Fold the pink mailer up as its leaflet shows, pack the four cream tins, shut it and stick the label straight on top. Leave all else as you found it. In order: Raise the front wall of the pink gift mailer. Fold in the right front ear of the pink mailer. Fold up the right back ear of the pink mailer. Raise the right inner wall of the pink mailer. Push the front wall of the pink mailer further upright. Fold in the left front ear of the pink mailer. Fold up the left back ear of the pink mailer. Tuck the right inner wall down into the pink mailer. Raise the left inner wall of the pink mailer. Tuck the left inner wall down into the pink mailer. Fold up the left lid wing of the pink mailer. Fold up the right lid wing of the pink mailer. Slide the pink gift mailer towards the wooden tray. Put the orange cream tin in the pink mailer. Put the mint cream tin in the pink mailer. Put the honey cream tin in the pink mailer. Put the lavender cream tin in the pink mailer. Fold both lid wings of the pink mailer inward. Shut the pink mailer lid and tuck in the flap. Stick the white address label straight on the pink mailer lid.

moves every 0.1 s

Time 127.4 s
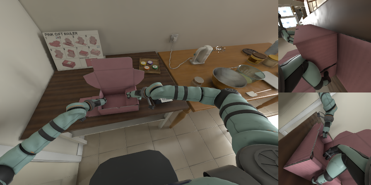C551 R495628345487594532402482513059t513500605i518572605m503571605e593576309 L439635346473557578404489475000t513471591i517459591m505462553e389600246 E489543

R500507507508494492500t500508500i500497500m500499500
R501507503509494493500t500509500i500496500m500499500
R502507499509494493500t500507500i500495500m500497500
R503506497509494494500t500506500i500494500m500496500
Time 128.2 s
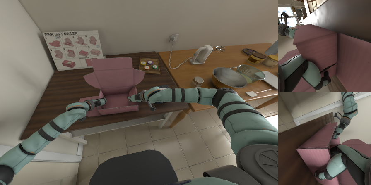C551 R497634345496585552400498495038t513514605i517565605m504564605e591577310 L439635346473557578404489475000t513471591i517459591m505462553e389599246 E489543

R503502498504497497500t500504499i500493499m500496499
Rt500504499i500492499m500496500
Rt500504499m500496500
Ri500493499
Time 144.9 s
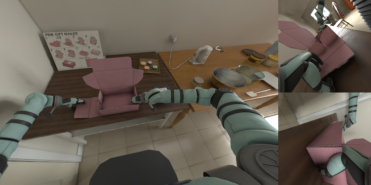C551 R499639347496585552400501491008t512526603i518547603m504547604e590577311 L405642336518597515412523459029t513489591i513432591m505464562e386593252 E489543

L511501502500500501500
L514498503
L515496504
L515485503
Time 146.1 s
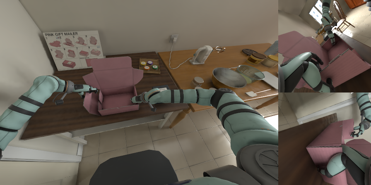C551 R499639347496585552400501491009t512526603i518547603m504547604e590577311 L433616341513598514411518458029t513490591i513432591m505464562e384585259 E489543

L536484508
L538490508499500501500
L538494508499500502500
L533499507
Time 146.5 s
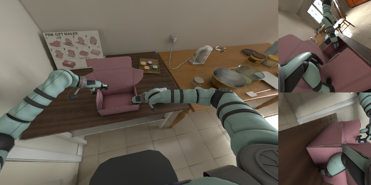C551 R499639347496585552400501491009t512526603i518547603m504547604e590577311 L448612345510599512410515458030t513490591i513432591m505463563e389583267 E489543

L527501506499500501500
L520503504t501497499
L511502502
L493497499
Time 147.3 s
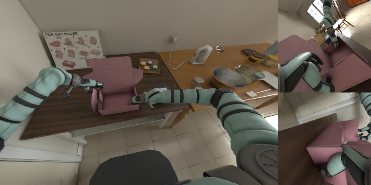C551 R499639347496585552400501491008t512526603i518547603m504547604e590577311 L438608342510599512410514458028t513488590i513432591m505463562e385580265 E489543

L463496494
L469498495
L474499495
L478500495499499501500
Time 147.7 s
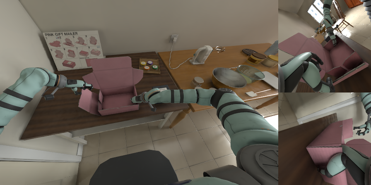C551 R499639347496585552400501491008t512526603i518547603m504547604e590577311 L425608340510599512411514458029t513489590i513432591m505463562e380578259 E489543

L481502493499497501500
L483502493499495500500
L484502492498494499500
L486501491497492498500
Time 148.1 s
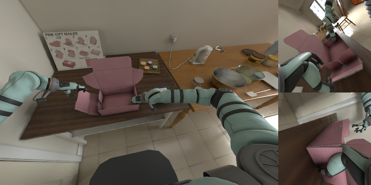C551 R499639347496585552400501491008t512526603i518547603m504547604e590577311 L418609336510599510414514450029t513489590i513432591m505463562e377577253 E489543

L487501490497489498500
L490501489497487498500
L492501488497486498500
L492501486496485497500
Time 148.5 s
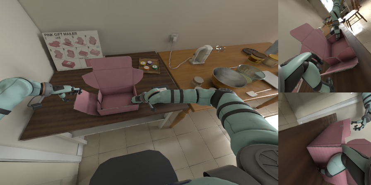C552 R497639346496585552400500491008t513527603i518547604m504548605e588577310 L413609330511599508426513434029t513489590i513432591m505463562e371575244 E489543

L491501485496485496500
Ri500498500 L491501488498490498500
hold
R495497497500500499500 L495500499501503499500 B500500500
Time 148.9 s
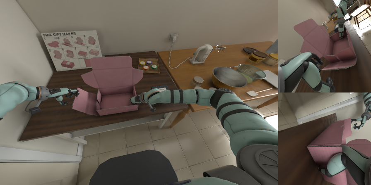C552 R497639345496586551400500491008t513528603i518548604m504549605e587578309 L411609327512599506434513426029t513489590i513432591m505463562e368572237 E489543

L496500500
hold
Rm500499500
Ri500499500
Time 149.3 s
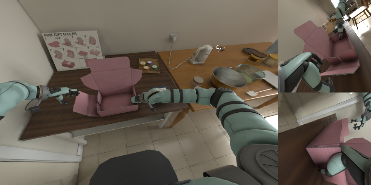C552 R496639346496586551400500491008t513527603i518547604m504549605e587577311 L411609328513599507433514427029t513489590i513432591m505463562e369573239 E489543

Rt500503500 B500500500 E506499
E525496
E553492
Ri499500500 L496500499 E585487
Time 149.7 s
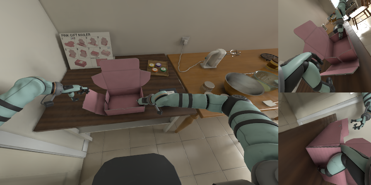C550 R511639345502586552400500504008t513527604i518547604m504549605e597577298 L425609339514599505424514437029t513489590i513432591m505463562e371573257 E497542

E614484
E637481
E651479
Ri501499500 E656478
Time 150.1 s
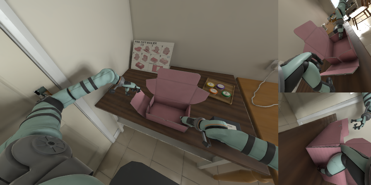C544 R570640319531586542419500559008t513527604i517547605m504549605e615579233 L494610362514599497401514490029t513489590i513432591m505463562e404575324 E531537

E651478
E637480
E614483
E585488
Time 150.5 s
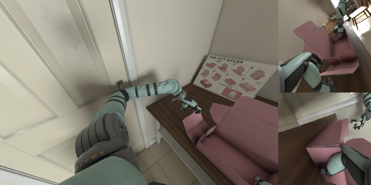C535 R605642266549586518465500594008t513527604i518547605m504549605e594581169 L565613344510599489412514546029t513489590i513432591m505463562e468577361 E564533

E551493
L499501503
hold
hold
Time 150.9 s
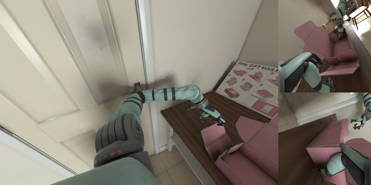C533 R608643252550586511477500597008t513527604i518547605m504549605e585582157 L579613334509599488419514557029t513489590i513432591m505463562e485578364 E572532

hold
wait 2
L504497504502504498500
Rt499502499i500501500m500501500 L509493505504507496500
L512492506505509495500
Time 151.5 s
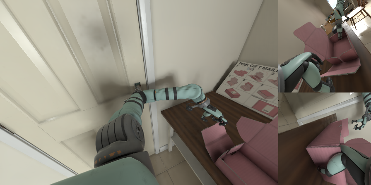C533 R608643252550586511478500597008t513527604i518547605m504549605e586582158 L581612335511599491422514561029t513489590i513432591m505463562e488578364 E572532

L512493505505508495500
Rt500501500m500499500 L508495504503505497500
Ri500499500
Rt501502500
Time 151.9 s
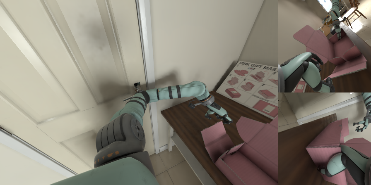C533 R608643251550586511477500597009t513527604i518548605m504549605e585581155 L584610334514599495428514568029t513489590i513432591m505463562e491578361 E572532

Rt500501500 L498499500500500499500
hold
hold
Rt500502499 L498499501
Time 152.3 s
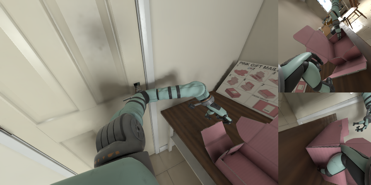C533 R607643251550586511477500597009t513527604i518548605m504549605e585581155 L584610334515599495428515568029t513489590i513432591m505463562e490578361 E572532

Rm500499499 Le504515494
Rt500505499i500497499m500497499 Le507530487
Rt500504499 Le509534483
hold
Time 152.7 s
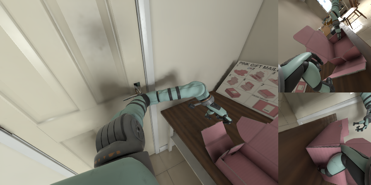C533 R608643251550586511478500597007t513527604i518547605m504548605e585581156 L584609334515599495428514568029t513489590i513432591m505463562e491582360 E572532

hold
L499499502
Ri499499500
hold
E498500
E486502
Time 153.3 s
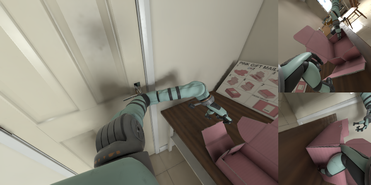C533 R608643251550586511477500597008t513527604i517547605m504548605e585581156 L584609334515599495428515568029t513489590i513432591m505463562e491582360 E571532

E462505
E431510
E400514
E374518
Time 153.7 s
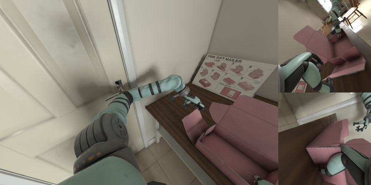C537 R600642278546586523454500589008t513527604i517547605m504548605e602580180 L557608352516599499414514548029t513489590i513432591m505463562e460581354 E557534

E355521
E346522
E346522
E355521
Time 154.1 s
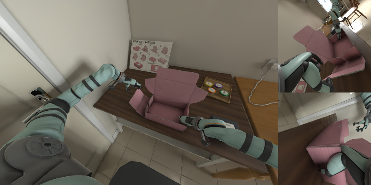C547 R554639331523586546410500543008t513527604i517547605m504548605e614578253 L474606364513599509402514486029t513489590i513432591m505463562e396578307 E520539

E373519
E399515
E432510
hold
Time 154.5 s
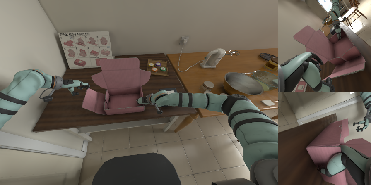C551 R503638346499586551400500497008t513527604i517547605m504548605e593577305 L417605338508599514419514443029t513489590i513432591m505463562e374577252 E492543

hold
hold
hold
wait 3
R498498499t499505499i500498499
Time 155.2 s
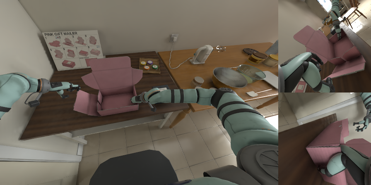C552 R498638346496586551400500491008t513527604i517547605m504548605e589577310 L412605334507599514423514438029t513489590i513432591m505463562e374577245 E489543

L497500500 B500498501
R497499499500501500500t499504499 L496500501500501500500 B500495504
R496499498t499503500i500499500m500499500 L496499501 B500493506
R496498497501501500500 L496499501500502500500 B500491507
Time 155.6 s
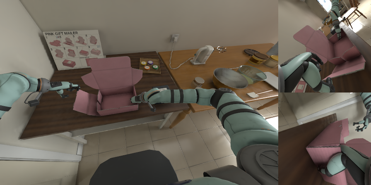C552 R498638345497586551400501492007t512527604i517547605m504548605e590577310 L412605335507599514422514439029t513489590i513432591m505463562e375577246 E489543

R496498497501502500500t500503499 L496498502 B499489508
R497499498500502500500 L497498504500502500500 B499487510
R498499498500502500500 L497497504500502500500 B500486511
R497499498500502500500 L497498504500502500500 B500485511
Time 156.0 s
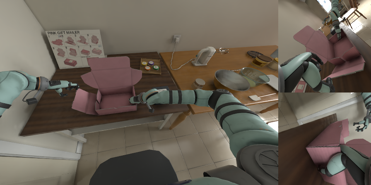C552 R496638345498586551400501495008t512527604i517547605m504548606e588579310 L410605336508599514420515442029t513489590i513432591m505463562e376577248 E489543

R495499498500503501500 L496499505500502500500 B500485511
R495499498 L495499505500502500500 B499485512
R495499497501502500500 L495498504501502501500 B499485512
R496499497501502500500 L496498503501502501500 B500486510
